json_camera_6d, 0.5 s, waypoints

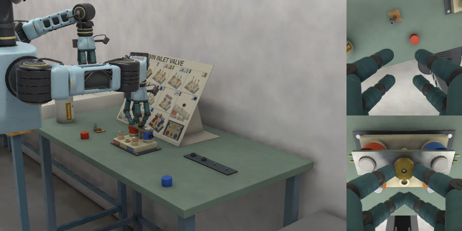R -136 23 1731, -6 98 21, 62 21 -76, 16, tips 19 -16 130, 19 16 130, -19 5 127, -19 -5 127. L -331 -173 1824, 1 96 27, 35 25 -90, 24, tips 19 20 131, 19 -20 131, -19 -19 131, -19 19 131. Base. Camera 1354, -1 -96 -27
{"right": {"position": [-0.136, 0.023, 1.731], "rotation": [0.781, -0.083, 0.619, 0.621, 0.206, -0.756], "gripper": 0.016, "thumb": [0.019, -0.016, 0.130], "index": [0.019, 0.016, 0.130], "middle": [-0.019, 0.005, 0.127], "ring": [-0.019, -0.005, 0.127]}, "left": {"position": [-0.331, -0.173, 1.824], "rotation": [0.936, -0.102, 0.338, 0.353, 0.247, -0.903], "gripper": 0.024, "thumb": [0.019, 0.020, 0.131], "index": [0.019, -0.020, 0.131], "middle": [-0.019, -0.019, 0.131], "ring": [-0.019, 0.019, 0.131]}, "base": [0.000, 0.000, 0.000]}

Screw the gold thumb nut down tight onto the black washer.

{"right": {"position": [-0.138, 0.022, 1.734], "rotation": [0.907, -0.026, 0.420, 0.414, 0.237, -0.879], "gripper": 0.001, "thumb": [0.019, 0.014, 0.112], "index": [0.019, -0.028, 0.098], "middle": [-0.019, -0.026, 0.102], "ring": [-0.019, 0.026, 0.102]}, "left": {"position": [-0.331, -0.173, 1.824], "rotation": [0.936, -0.102, 0.338, 0.353, 0.248, -0.902], "gripper": 0.024, "thumb": [0.019, 0.020, 0.132], "index": [0.019, -0.020, 0.131], "middle": [-0.019, -0.019, 0.131], "ring": [-0.019, 0.019, 0.131]}, "base": [0.000, 0.000, 0.000]}
